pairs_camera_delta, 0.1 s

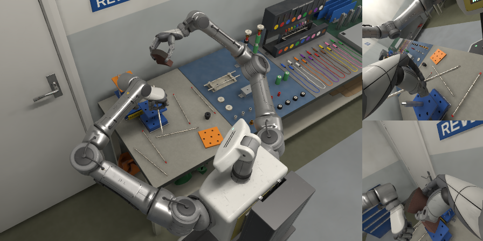R -94 -275 1446, -28 96 -8, -95 -26 19, 36, tips 13 19 135, 25 73 136, 7 71 136, -11 74 132. L -105 -54 1506, -5 48 87, -97 18 -15, 0, tips 18 -42 121, 19 -59 122, 7 -49 68, -11 -47 60. Base. Camera 1362, 1 -63 -78

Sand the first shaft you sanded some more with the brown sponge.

R: position x=+0 y=+0 z=+0 grip=-15 thumb thumb_x=+1 thumb_y=+9 thumb_z=+0 index index_x=+0 index_y=-3 index_z=-1 middle middle_x=+0 middle_y=-3 middle_z=-1 ring ring_x=+0 ring_y=-2 ring_z=+0 | L: position x=+9 y=+13 z=+5 rotation rx=-1.0 ry=-5.6 rz=-7.7 thumb thumb_x=+2 thumb_y=-22 thumb_z=-12 index index_x=+5 index_y=+21 index_z=-14 middle middle_x=+0 middle_y=+0 middle_z=+0 ring ring_x=+0 ring_y=-1 ring_z=+0 | base forward=+0 left=+0 turn_left=+0.0
